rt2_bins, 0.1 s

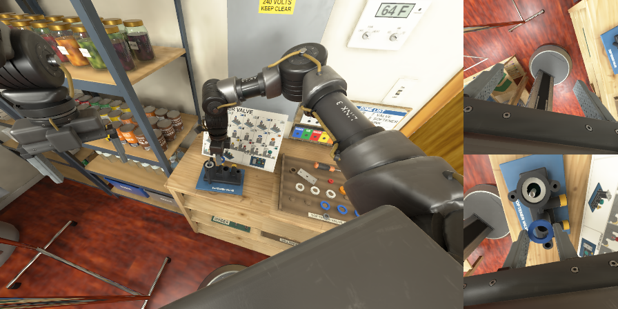R 552 -130 1014, 0 0 -100, 88 -48 0, 38. L 435 196 1245, -10 11 -99, 25 -96 -13, 110. Head -20 48. Camera 124 -27 1523, 63 -23 -74, -34 -94 0

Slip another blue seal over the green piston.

0 132 135 128 128 128 128 179 128 128 128 128 128 128 0 128 128
